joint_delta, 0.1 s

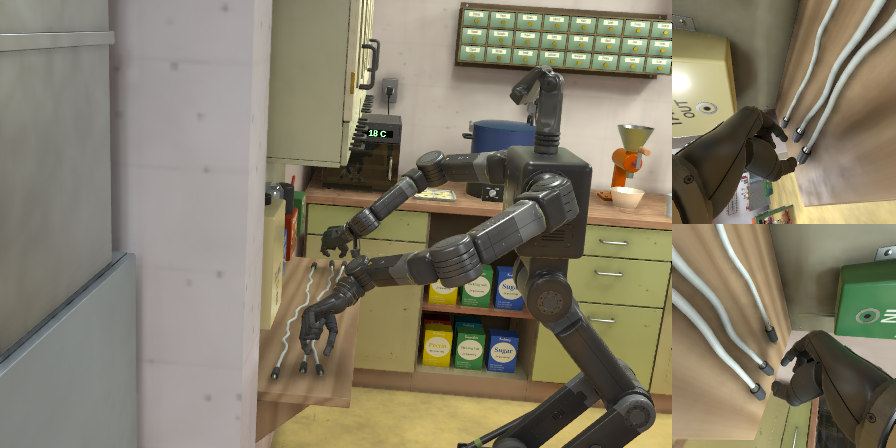R joints 79 46 -110 84 24 -71 57, 558 -419 47, -5 -68 -73, 100 -7 -1, 16, tips 15 25 124, 15 69 125, 7 44 71, -10 40 65, -21 39 58. L joints 69 41 -95 87 19 -83 54, 553 352 49, -6 68 -74, -100 -9 0, 15, tips 15 -25 124, 15 -69 125, 7 -42 73, -10 -41 63, -22 -39 59. Torso joints 297. Base. Camera 458 2012 794, 4 -97 -25, -100 -6 6

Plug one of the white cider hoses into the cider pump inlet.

R504491493486501516492501t500499500i500500500m499500501r500500500l500500502 L497503501514501482508501t500500500i500500500m499499501r500500502l500500500 B500500500
